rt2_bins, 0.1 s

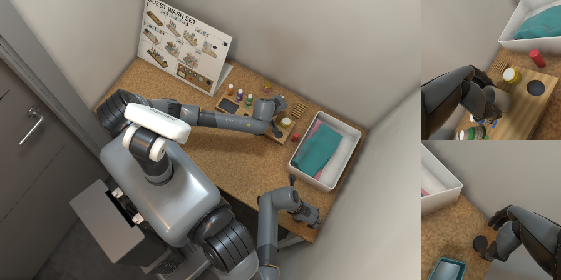R 401 -316 65, -1 0 -100, 46 -89 0, 56, tips 16 10 124, 27 83 125, 6 83 125, -16 83 121. L 613 65 80, 2 21 -98, -100 9 0, 49, tips 16 -10 124, 26 -75 124, 6 -76 125, -15 -69 121. Base. Camera -6 -244 1408, 24 27 -93, 76 -66 0

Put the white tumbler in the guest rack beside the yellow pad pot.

0 128 128 128 128 128 128 106 128 128 128 128 128 128 128 128 128 128 128 128 128 128 128 128 128 128 119 128 130 128 128 127 128 128 127 128 128 127 128 128 128 128
